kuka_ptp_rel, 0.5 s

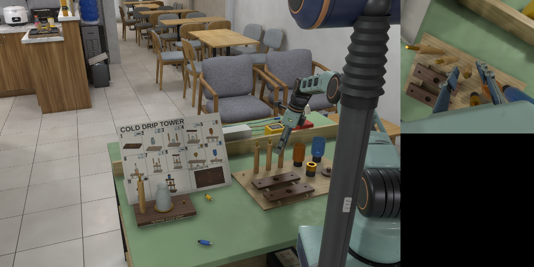R joints 1 64 13 48 1 62 -62, 731 112 108, 10 23 -97, 91 -41 0, 52. Torso joints 330. Base. Camera -659 359 805, 91 6 -41, 6 -100 -2

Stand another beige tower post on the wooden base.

PTP_REL {A1 -0.04, A2 0.10, A3 0.00, A4 -0.15, A5 -0.01, A6 0.09, A7 0.01}
GRIP(11.7)
